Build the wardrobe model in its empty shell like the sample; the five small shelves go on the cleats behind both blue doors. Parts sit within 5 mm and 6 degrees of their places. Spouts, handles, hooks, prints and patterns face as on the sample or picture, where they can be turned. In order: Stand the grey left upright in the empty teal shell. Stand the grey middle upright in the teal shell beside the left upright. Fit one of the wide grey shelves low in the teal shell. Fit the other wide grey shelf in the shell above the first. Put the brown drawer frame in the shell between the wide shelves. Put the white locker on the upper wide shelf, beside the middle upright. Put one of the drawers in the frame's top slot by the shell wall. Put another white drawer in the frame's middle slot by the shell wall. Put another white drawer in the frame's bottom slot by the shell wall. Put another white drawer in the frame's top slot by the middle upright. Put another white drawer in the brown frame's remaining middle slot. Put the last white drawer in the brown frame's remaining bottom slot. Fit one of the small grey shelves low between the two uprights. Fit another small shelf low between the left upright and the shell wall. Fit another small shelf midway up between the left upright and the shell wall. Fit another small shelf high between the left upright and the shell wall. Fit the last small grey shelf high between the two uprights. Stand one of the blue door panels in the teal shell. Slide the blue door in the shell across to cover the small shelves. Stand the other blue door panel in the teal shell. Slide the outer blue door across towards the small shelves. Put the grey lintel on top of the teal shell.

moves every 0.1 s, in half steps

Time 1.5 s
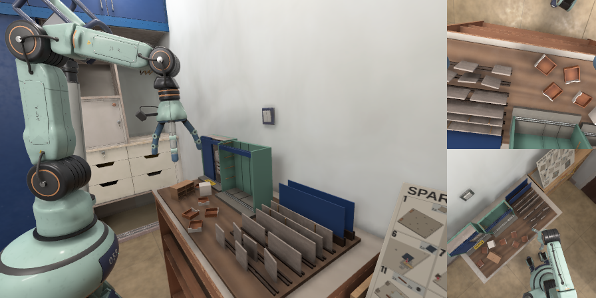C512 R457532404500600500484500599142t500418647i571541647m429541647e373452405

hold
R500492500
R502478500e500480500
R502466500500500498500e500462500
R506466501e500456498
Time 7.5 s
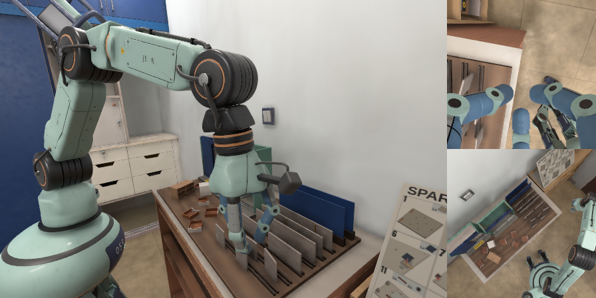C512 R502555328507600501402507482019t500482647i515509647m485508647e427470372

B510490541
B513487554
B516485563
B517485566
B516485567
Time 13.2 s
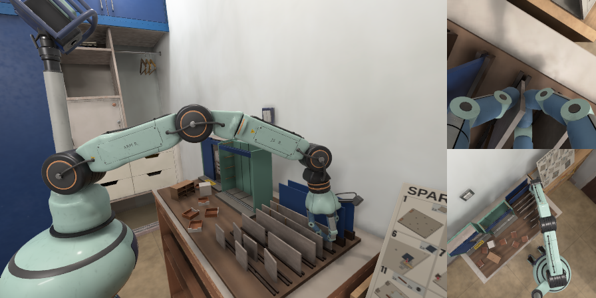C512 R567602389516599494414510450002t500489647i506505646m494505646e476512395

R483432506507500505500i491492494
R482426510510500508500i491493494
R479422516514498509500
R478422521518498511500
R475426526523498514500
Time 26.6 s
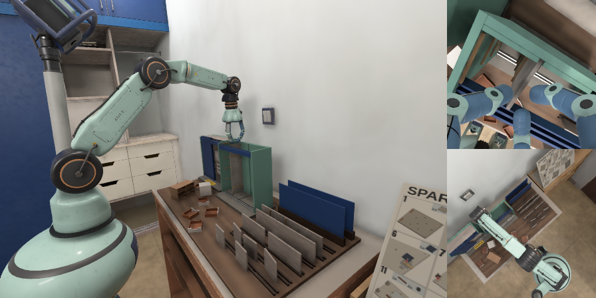C512 R505541493500600507552506415019t500482646i515509646m485509646e438471435

R519454462498518500500
R530466437498528500500
R538476417498534502500
R543488408496538503500
R545496407496540503500
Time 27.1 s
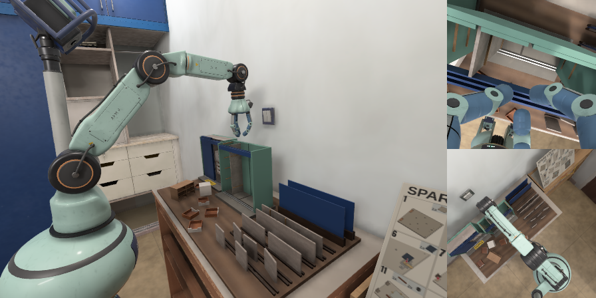C512 R513533475500600505528505404019t500482646i515509646m485509646e439469428

R545504407496540501500
R543512408496540501500
R544518405495542503500
R543524410495540503500
R543528412496538501500
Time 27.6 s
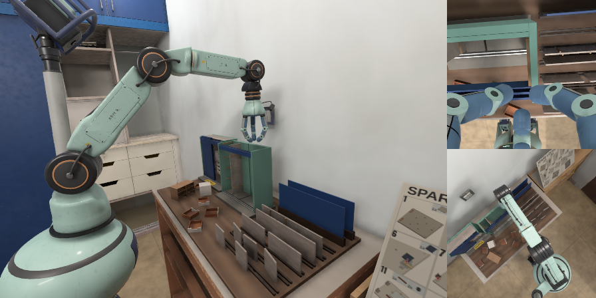C512 R525536450499600502490501401019t500482646i515509646m485509646e445470419

R542534412496536501500
R540540414496536501500
R540546416496536501500
R539550419496536501500
R537554421496534501500
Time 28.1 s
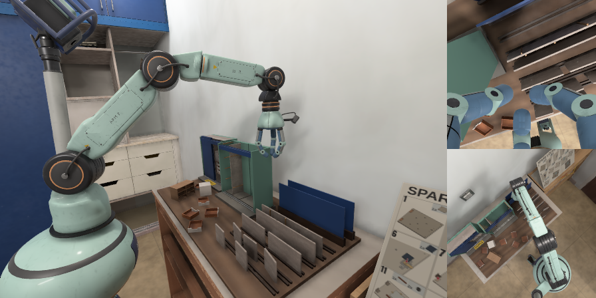C512 R536547427497600499456498410019t500482646i515509646m485509646e453475410

R537558421496532501500
R538560423496532501500
R536562425498532500500
R535564430498530500500
R533570428496530501500
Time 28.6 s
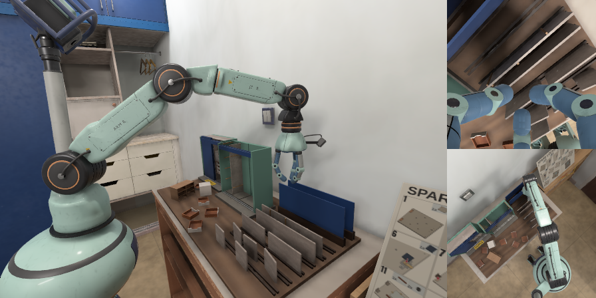C512 R546564406495600498432495427019t500482646i515509646m485509646e464486402

R533572430496530501500
R532572434498528500500
R529574439498526500500
R524574448498522500500
R516560468498514500500
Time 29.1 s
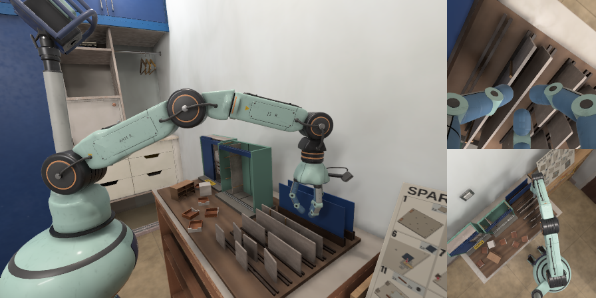C512 R554584389493600497416493447019t500482646i515509646m485509646e473504394

R507544484
R503524495500502498500
hold
hold
hold
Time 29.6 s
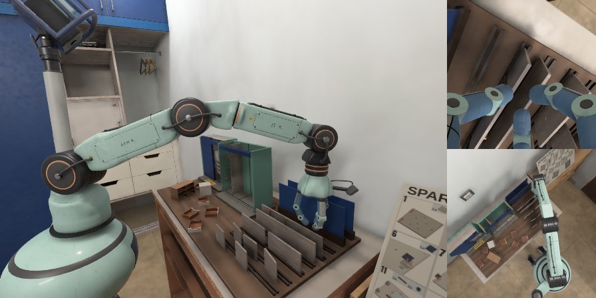C512 R555590387494600497414493449019t500482646i515509646m485509646e475508393

R500514500
R500528500
R500534500
R500530500
R500524500
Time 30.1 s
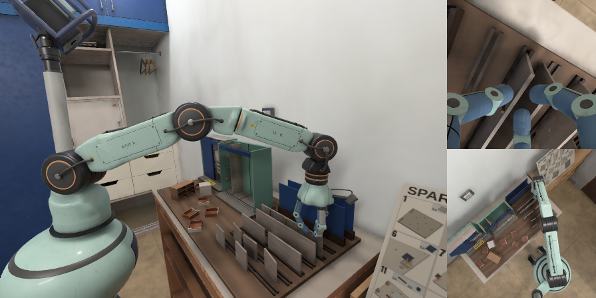C512 R555597387493600497414493449019t500482646i515509646m485509646e476511393

R500518500
R500516500
R500514500
R500510500
hold
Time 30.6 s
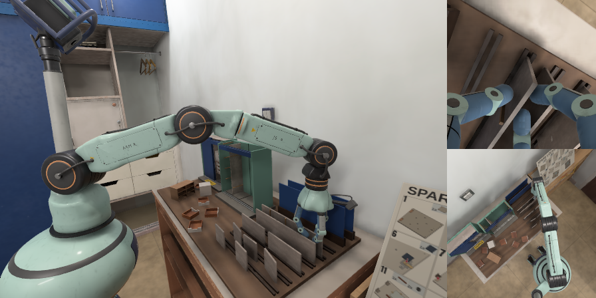C512 R555600387494600497414493449019t500482646i515509646m485509646e476513393

hold
R500498500
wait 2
Rt500505500i496498500m504497500
R502500502
Ri496497500
Rt500505500i496497500m504497500
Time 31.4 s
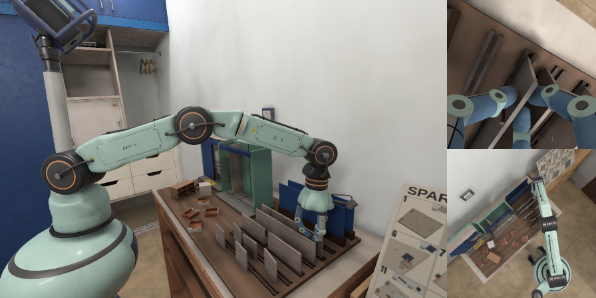C512 R555600387494600497414493449011t500486646i512507646m488507646e476513393

Rt500505500i496497500m504498500
Rt500501500i496497500m504497500
Rt500499500i495497500m499500500
Ri495496499
Rt500503499i498498499m502498499
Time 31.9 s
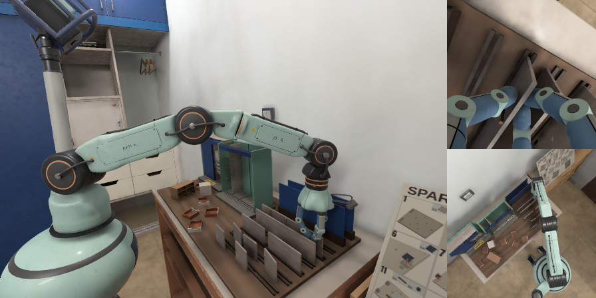C512 R555600387494600497414493449006t500486647i507505647m490506647e476513393

R500494500504500497500t500512495i489493492m514492493
R500488498505500495500t500520489i480487483m524486484
R502484498507500495500t500525484i474483476m527484477
R506486501509500494500t500524485i475484478m526484478
R512492508509500492500
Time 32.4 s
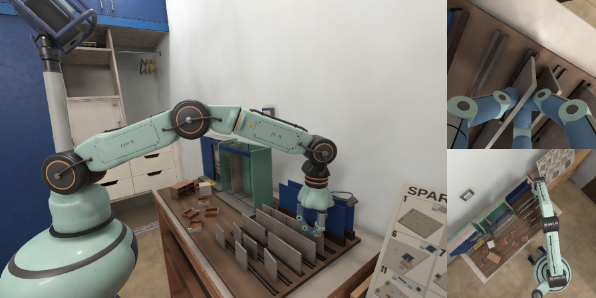C512 R556597388498600502414499449000t500489646i505504645m494504645e475509392

R517504513504500491500
R512512510501500494500
R503516505497500495500
R498514502
R500508500
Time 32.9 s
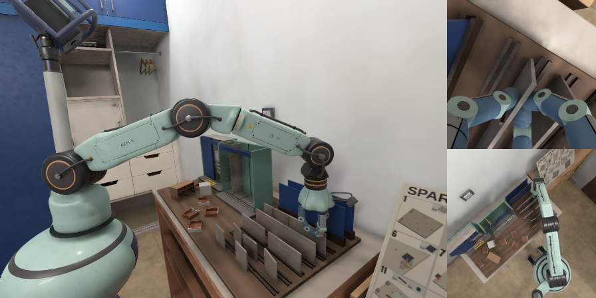C512 R558600390503600503414504449000t500489646i505504645m495504645e475508393

hold
hold
hold
R498500500498502500500t500512494i486491491m514491491
Rt500499500i499500500m501500500
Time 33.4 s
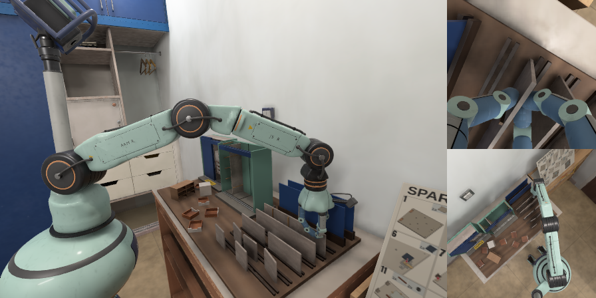C512 R558600389503600502414504450001t500489647i505504646m494504645e475508393

Rt500498500i502501500m498501500
R500502500t500496500i503502500m497502500
R501504496496500501500t500494499i507504499m494503499
R505508493494500499500t500494499i507503500m494503500
R506514489489500496500t500498500i506503501m494503501
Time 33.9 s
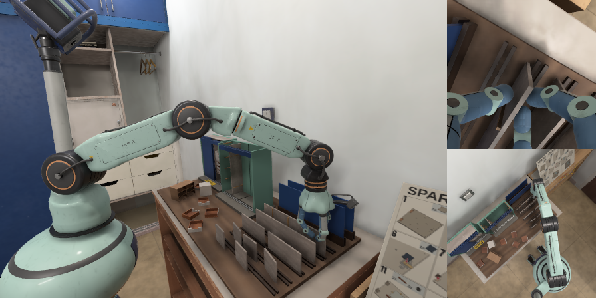C512 R559602388504600499414502450015t500481646i512508646m488508645e475509393

R507518486485500495500i504501501
R507516486483500495500
R508514488487500496500
Rm499500500
Ri501500500
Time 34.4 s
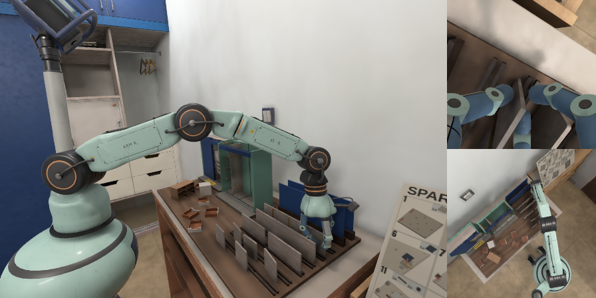C512 R560605385506599488414500450018t500482647i515509647m485509646e476511395

R500500500498500500500
hold
hold
Rt500505500i496498500m504497500
hold
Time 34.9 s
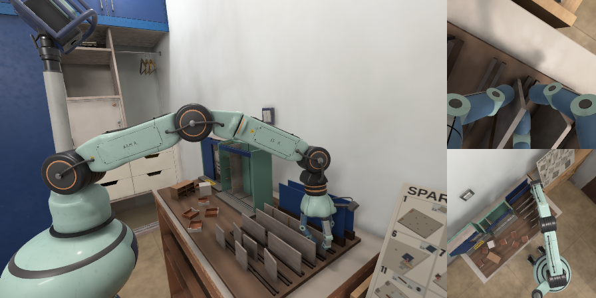C512 R560605385506599488414499450015t500484647i514508647m486508647e476511395

Rt500505500i496498500
R502500500t500506500i495498500m504498500
Ri496498500m504498500
Rt500500499i495497500m504497500
Rt500499499i500499499m505496499
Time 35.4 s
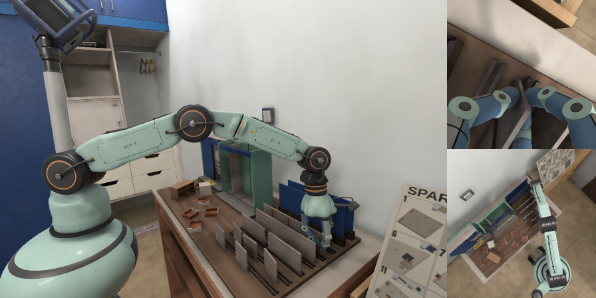C512 R561605385506599488414499450006t500488647i509506647m491506647e476512395

Rm505496499
R500496502t500503499i498498499m501498499
R499476504502500500500t500507497i493496497m505496496
R496452509504500501500t500510496i489493495m508494494
R492434512507500503500t500511495i489493494m511493493
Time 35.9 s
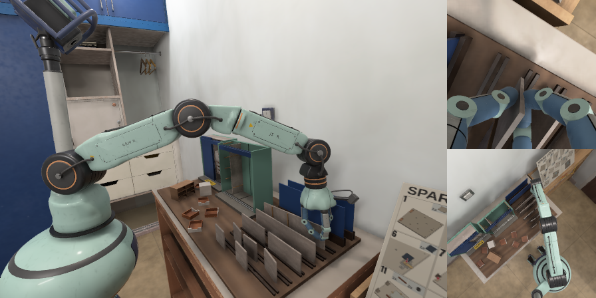C512 R560598387506599490414500450002t500488647i506505646m494505646e475509395

R489424516511500506500
R488420521516500509500m510493494
R485422526519500513500i491493494
R482426530521500514500
R478430535526498515500
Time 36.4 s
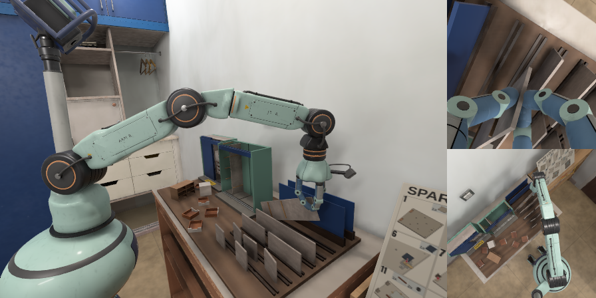C512 R556577394497600506414500449001t500488647i506504646m494505646e472502394

R477432539528500517500
R476438542528500517500
R475448540526500515500
R478460533521500514500
R488478521514500509500
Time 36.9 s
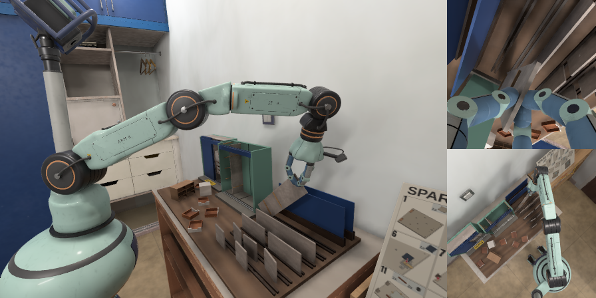C512 R549563404484595527414500449001t500488647i506504646m494505646e473503392

hold
hold
hold
R497498505498500498500t500511494i488492492m512492492
R494494509495500497500t500517491i482488487m518489487
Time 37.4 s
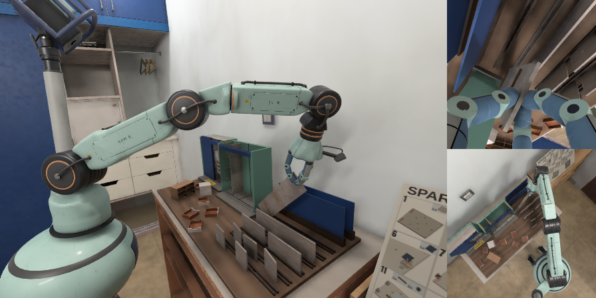C512 R549562405484595527414500449001t500488647i506504646m494504646e473503392

R491490514493500495500t500518490i481488486m519488485
R491488516491500496500
R493478514486500493500
R496466509484500491500
R500448500479500488500
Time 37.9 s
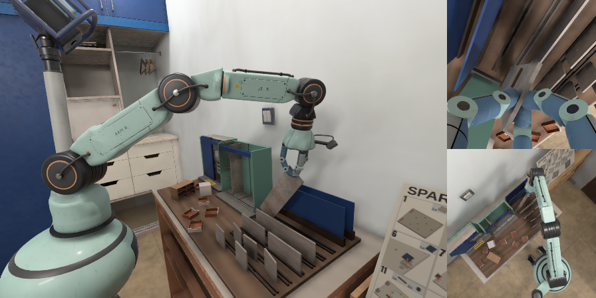C512 R547556408490598516414500449000t500489647i505504645m495504646e468492397

R503438493476496484500
R500434488474488483500
R497434486474480481500
R495434485473472477500
R492434481473464477500
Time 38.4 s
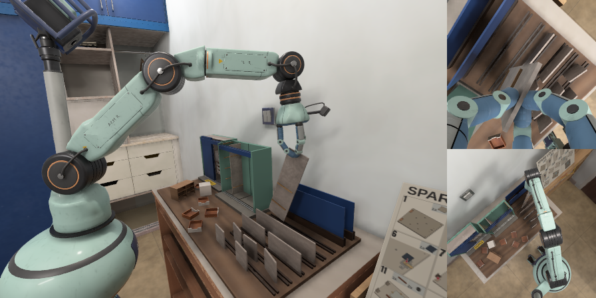C512 R547539403509599492424502435000t500489647i505504645m495504646e457478402

R487438476475460476500
R482446471480458480500
R474452462484456481500
R467456458488454482500
R463458458493454485500
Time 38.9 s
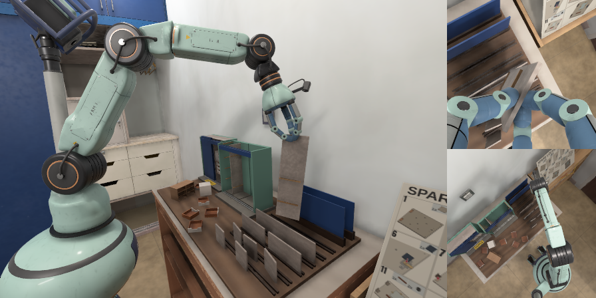C512 R541525394533593486457501410000t500489647i505504645m495504646e437460400

R459458467493456487500
R451454491496460491500
R440448518497466495500
R435442542500470498500i481488486
R436440556500474500500
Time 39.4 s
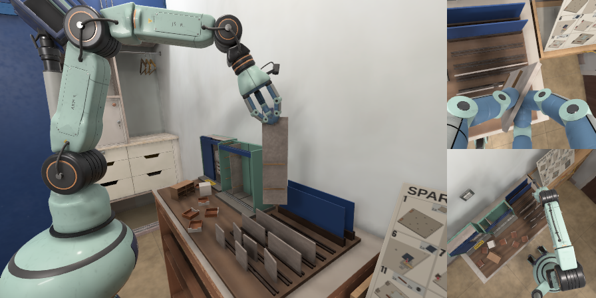C512 R527511397543590496490501401000t500489647i505504645m495504646e416450398

R442442565502476500500
R447444570502476500500
R451446573502476502500
R455446578500478502500
R460446584502478500500
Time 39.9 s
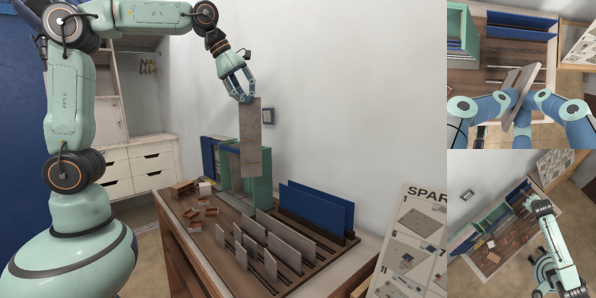C512 R513497417543590506512501401000t500489647i505504645m495504646e402446400

R464450585502478500500
R468456586502478502500
R473458591502478502500
R478462596502478500500
R480466596502478500500
